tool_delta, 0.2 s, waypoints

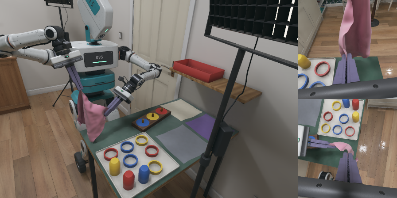R -310 373 753, 36 93 -12, -76 21 -62, 2. L -198 541 791, -60 60 -53, -68 -4 73, 2. Base. Camera 723, 4 48 88, 100 -8 0

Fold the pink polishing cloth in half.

R480499505511499474498 L493521472502487504501 B500500500
